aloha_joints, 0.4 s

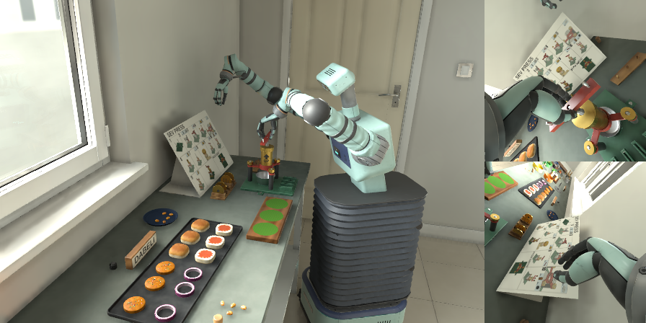R joints 102 74 -40 64 140 -116 15, 614 -340 1114, 0 0 -100, 70 71 0, 13, tips 13 27 104, 18 53 105, 3 53 105. L joints 135 47 -80 114 111 -85 99, 453 -55 1026, 1 0 -100, -89 46 -1, 15, tips 12 -25 105, 19 -52 105, 4 -53 106. Torso joints 129. Base. Camera 830 1514 1531, -16 -92 -36, -99 17 1
[2.351, 0.814, -1.392, 1.987, 1.930, -1.486, 1.736, 0.18, 0.012, -0.025, 0.105, 0.019, -0.052, 0.105, 0.004, -0.053, 0.106, 1.788, 1.289, -0.697, 1.119, 2.446, -2.019, 0.254, 0.17, 0.013, 0.027, 0.104, 0.018, 0.053, 0.105, 0.003, 0.053, 0.105, 0.129, 0.000, 0.000, 0.000]

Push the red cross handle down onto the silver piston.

[2.448, 0.753, -1.464, 1.982, 1.937, -1.576, 1.869, 0.00, 0.014, -0.048, 0.097, 0.017, -0.038, 0.100, 0.004, -0.045, 0.103, 1.788, 1.288, -0.697, 1.119, 2.446, -2.019, 0.254, 0.16, 0.013, 0.026, 0.104, 0.018, 0.053, 0.105, 0.003, 0.052, 0.105, 0.129, 0.000, 0.000, 0.000]
